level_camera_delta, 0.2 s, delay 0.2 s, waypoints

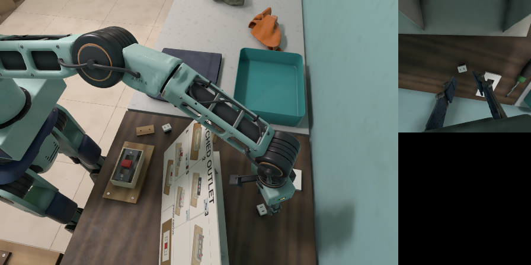R 181 701 245, 14 99 4, -31 0 95, 50. Base. Camera 1601, -1 83 55, 100 1 0

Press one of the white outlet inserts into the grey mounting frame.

R500522500500501499500 B500500500
